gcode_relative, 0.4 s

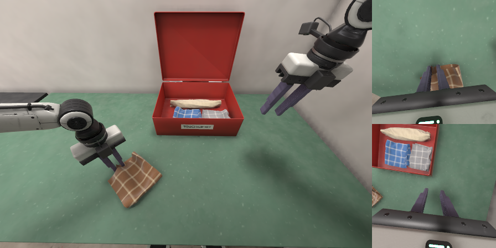R 474 -275 1013, 18 10 -98, 0 -99 -10, 40. L 383 261 814, 0 0 -100, 69 -72 0, 17. Base. Head 0 46. Camera 150 0 1281, 70 0 -72, 0 -100 0

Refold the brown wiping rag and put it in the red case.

T2 G91 G1 X2.2 Y-2.7 Z1.0 A-0.3 B-0.1 C0.0 S10.8
